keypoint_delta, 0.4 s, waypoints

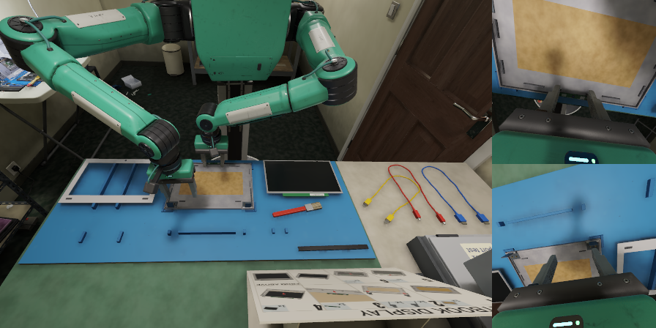R -168 544 388, 7 100 0, -100 7 -3, 70. L -95 610 577, 0 100 1, -100 0 -3, 55. Base. Camera 640, 3 72 69, 100 -5 0

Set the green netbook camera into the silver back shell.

R500500500 L500504500510500501490500500 B500500500
